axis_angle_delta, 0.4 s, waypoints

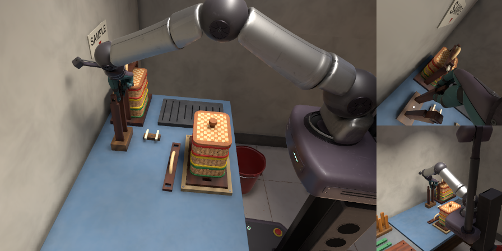R 716 -194 204, 0 0 -100, 16 -99 0, 7, tips 15 36 125, 21 59 126, 4 57 124, -10 40 66, -22 39 60. Base. Camera 398 548 717, 6 -77 -63, -99 -13 6

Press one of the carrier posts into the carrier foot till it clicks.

position: 0.0 0.0 2.0; rotation: 0.00 -0.10 -0.99 0.4; gripper: 0.0; thumb: -0.1 1.6 -0.5; index: 0.0 -0.7 -0.2; middle: 0.1 -0.7 -0.4; ring: 0.0 -0.1 0.0; little: 0.0 0.0 0.0
base: 0.0 -0.1 0.0
